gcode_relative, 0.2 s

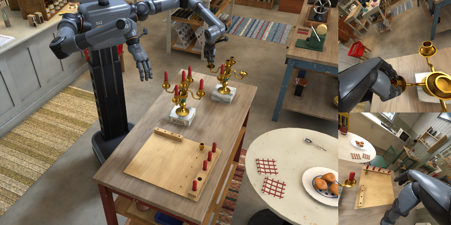R 608 -25 423, 0 0 -100, 100 0 0, 96, tips 17 -13 122, 29 106 123, 6 107 125, -18 107 121. L 446 523 239, 29 -8 -95, 87 -41 29, 20, tips 18 -28 123, 25 -64 124, 6 -66 123, -13 -40 63. Base. Camera 1781 -550 1205, -67 39 -63, 50 87 0

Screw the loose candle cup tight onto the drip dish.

T2 G91 G1 X0.9 Y0.6 Z-0.4 A0.5 B0.7 C-23.5 S5.1
T2 M100 (thumb) -1.0 -2.8 -0.3
T2 M100 (index) -0.5 0.9 0.2
T2 M100 (middle) 0.0 1.7 0.7
T2 M100 (ring) 0.0 0.0 -1.0
